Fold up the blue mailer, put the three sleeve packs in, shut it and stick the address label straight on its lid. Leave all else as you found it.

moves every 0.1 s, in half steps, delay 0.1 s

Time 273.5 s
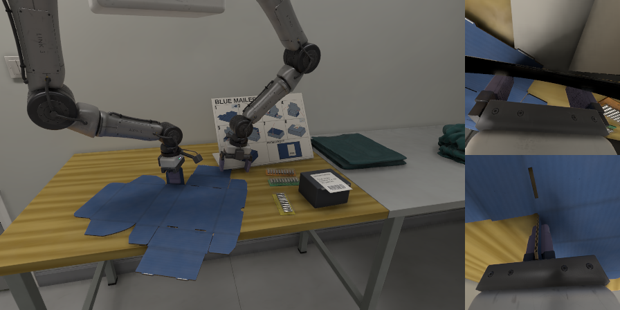C523 R446613452504600502485503401002e387531405 L499614478485599501597514521094e560509492

hold
hold
hold
R493510486496514506500
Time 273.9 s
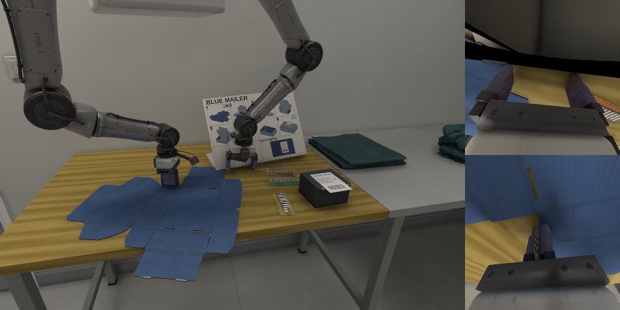C523 R441613450499600499489498401002e385531404 L505614481490599504597509520094e562507493

hold
hold
hold
hold
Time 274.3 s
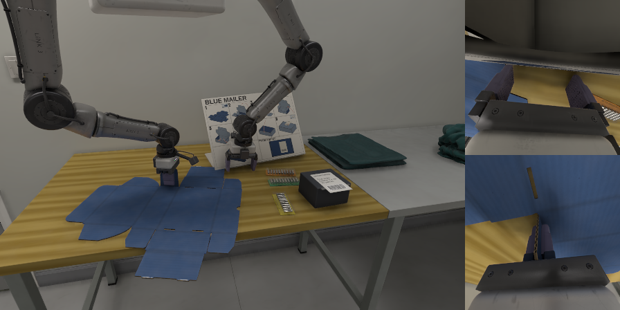C523 R441613450498600498490498401002e385531404 L505615481491600504598508520094e561507492

hold
hold
hold
hold
hold
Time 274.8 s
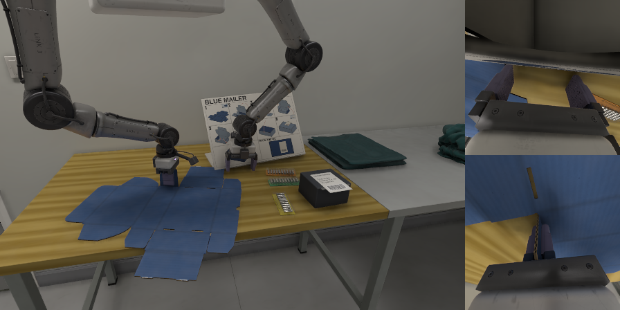C523 R441613450498600498490498401002e385531404 L505614481491599504598508519094e562507492

hold
hold
R499510485 L500502506500504500500
R499510485497514503500
hold
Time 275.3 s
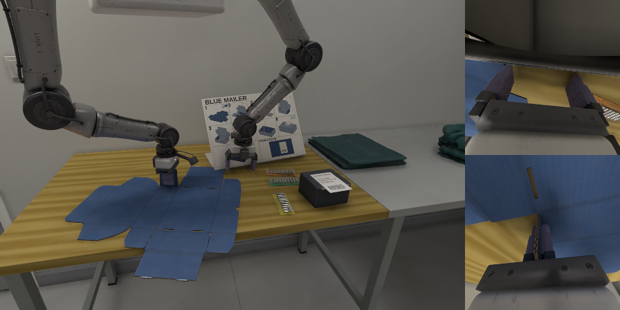C523 R441613450498600498490498401002e385531404 L505614481490599504598509519094e562507492

R497510486497514503500 L500502506
R497508486499514503500 L502502506501504502500
R497508486499512503500
R497508486 L502502506500502500500
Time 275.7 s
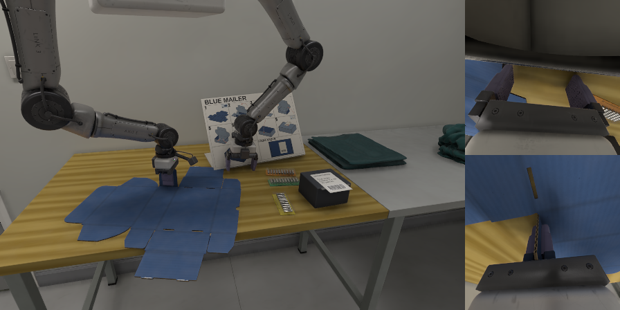C523 R440613449498600499491499400002e384531403 L506614481489599504598510518094e562507493

R497508486496512501500
hold
L499502504
hold
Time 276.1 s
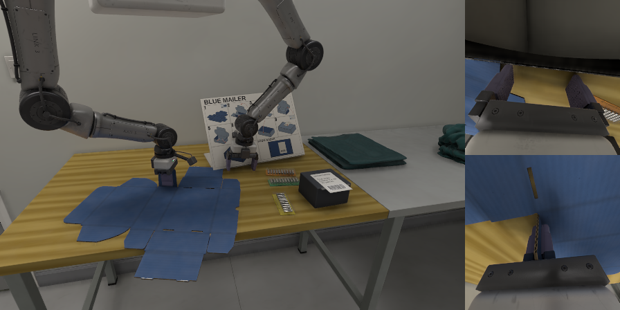C523 R440613449499600499491499400002e384531403 L506614482489599503598510519094e562506493

hold
hold
hold
hold
hold
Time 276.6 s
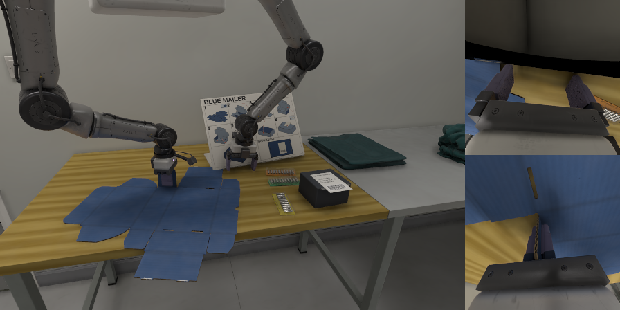C523 R440613449499600499491499400002e384531403 L506614482489599503598510519094e562506493

hold
hold
hold
hold
hold
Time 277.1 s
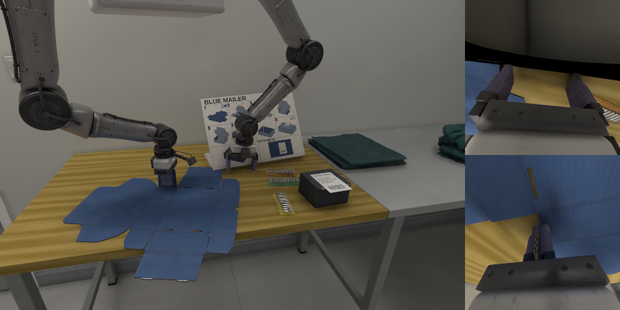C523 R439613449499600499491499400002e384531403 L506614482489599503598510519094e562506493

hold
hold
hold
hold
L502502506
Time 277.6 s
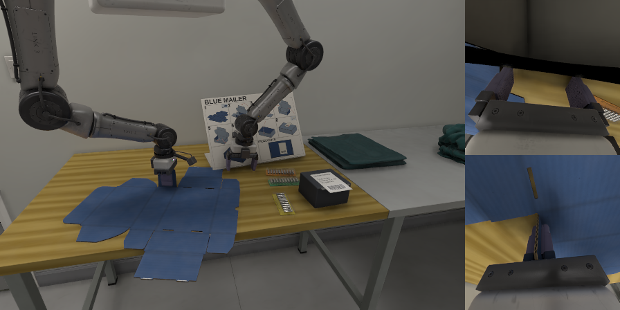C523 R439613449499600499491499400002e384531403 L506614481489599503598510519094e562506493

R500508489
R500508489499512503500 L503502508
hold
R500508489498512501500 L502502506500502500500
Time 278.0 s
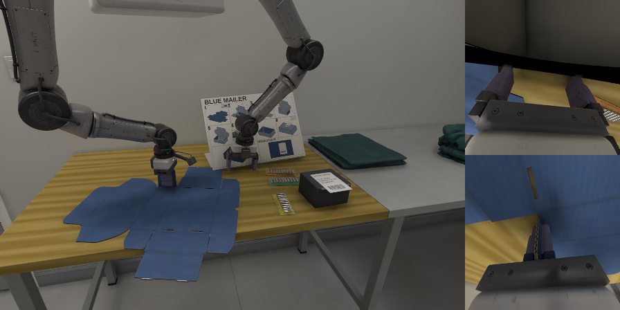C523 R439613449499600499492499400002e384531403 L506614482489599503598510519094e562506493

L502502506
R500506487 L502502506
R498506488499510503500
hold
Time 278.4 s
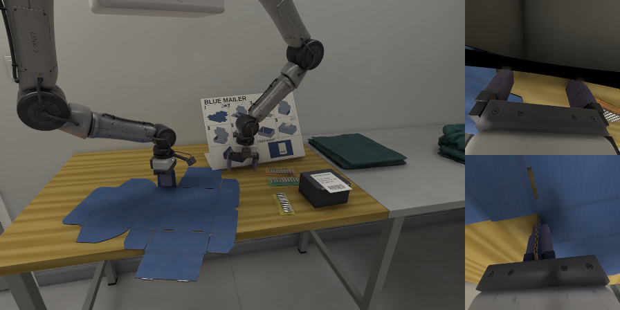C523 R439614448499600500492500400002e383531402 L506614482488599503598511519094e563506493

R501506491496512501500 L499502504
R501506491e498496513 L499502504
Re498496511
hold
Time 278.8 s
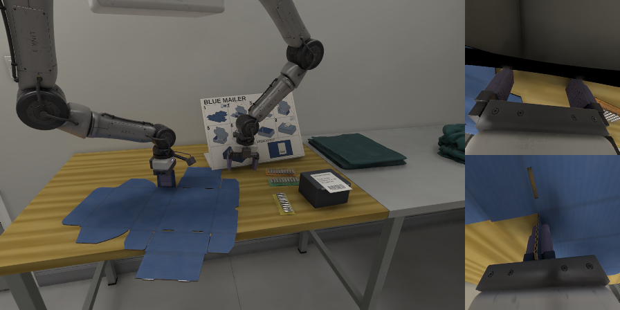C523 R439614448499600500493500400002e383530402 L507614482489599503598511519094e563505493

hold
hold
hold
hold
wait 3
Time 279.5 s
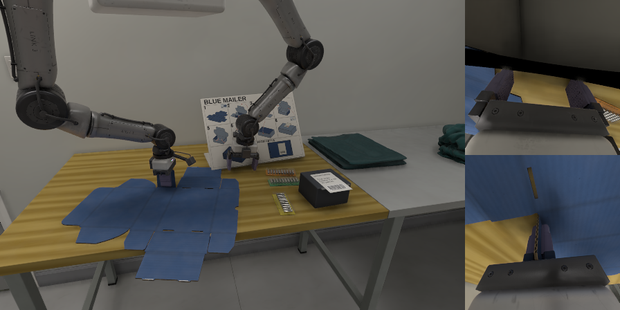C523 R439613448499600500493500400002e383530402 L506614482489599503598511519094e563505493

hold
hold
L499502504502502499500
hold
hold
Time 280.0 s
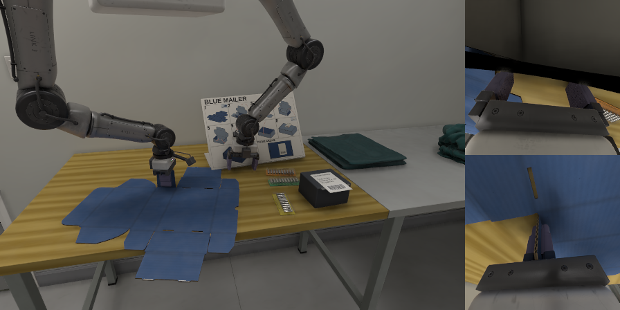C523 R439614448499600500493500400002e383530402 L506614482488599503598511519094e563505493

hold
hold
hold
hold
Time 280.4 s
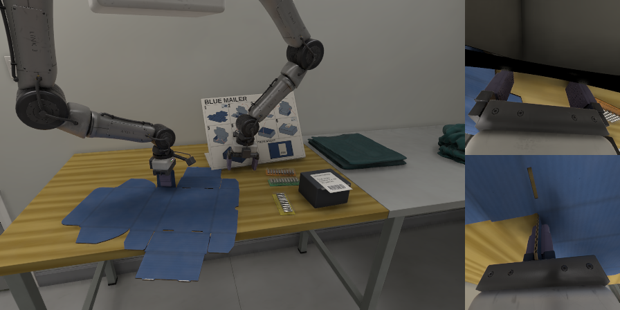C523 R439613448499600500493500400002e383530402 L506614482488599503598511519094e563505493

hold
hold
hold
hold
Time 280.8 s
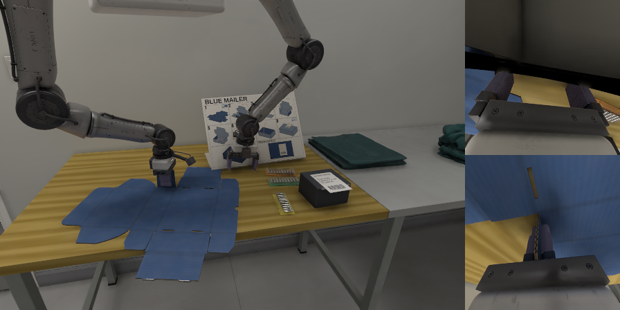C523 R439614448499600500493500400002e383530402 L506614482488599503598511519094e563505493

hold
hold
hold
hold
hold
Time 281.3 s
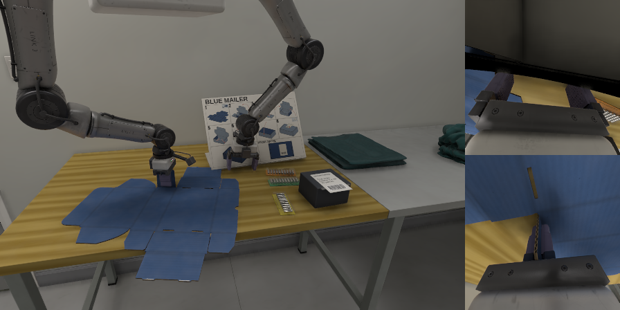C523 R439613448499600500494500400002e383530402 L506614482488599503598511519094e563505493

hold
hold
hold
hold
hold
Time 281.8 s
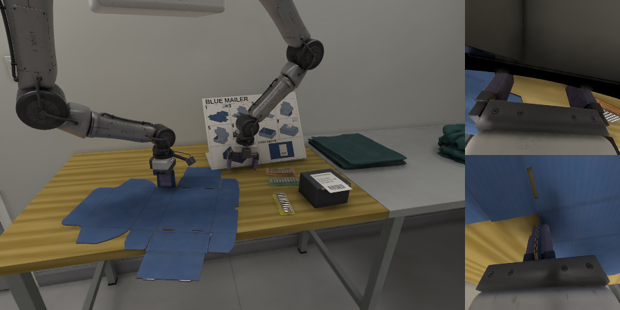C523 R439614448499600500493500400002e383530402 L506614482488599503598511519094e563505493

hold
hold
hold
hold
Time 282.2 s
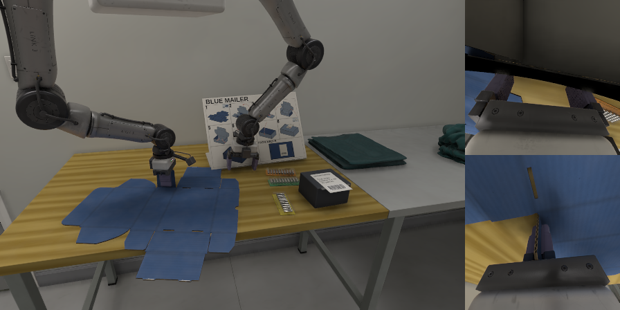C523 R439614448499600500494500400002e383530402 L506614482488599503598511519094e563505493

hold
hold
hold
hold
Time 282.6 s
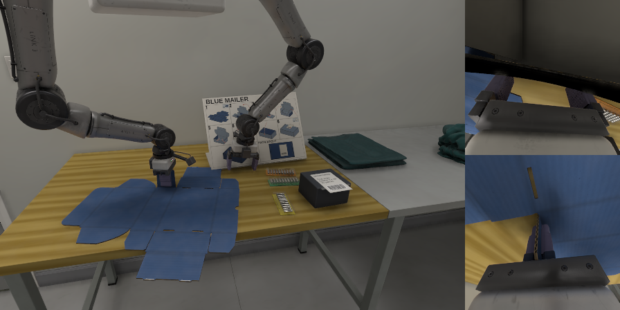C523 R439614448499600500494500400002e383530402 L506614482488599503598511519094e563505493

hold
hold
hold
hold
hold
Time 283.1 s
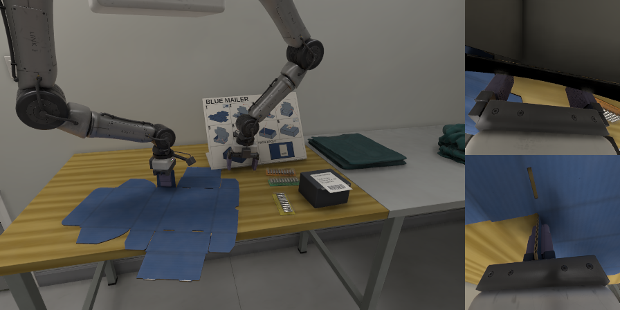C523 R439613448499600500494500400002e383530402 L506614482488599503598511519094e563505493

hold
hold
hold
hold
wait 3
